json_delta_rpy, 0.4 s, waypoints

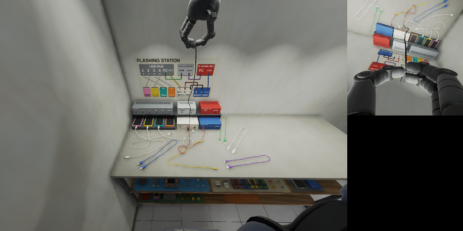R 722 -203 663, 43 2 -90, -5 100 -1, 1, tips 0 -12 158, 15 12 157, -15 11 160. Base. Camera 139 -19 759, 76 -11 -65, -15 -99 0

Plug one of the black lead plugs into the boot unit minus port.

{"arm": {"position": {"x": -0.1, "y": -0.1, "z": 0.1}, "grip": 0.00, "thumb": {"thumb_x": 0.0, "thumb_y": 7.3, "thumb_z": -5.4}, "index": {"index_x": 0.0, "index_y": -0.6, "index_z": -0.6}, "middle": {"middle_x": 0.0, "middle_y": -9.8, "middle_z": -5.0}}}
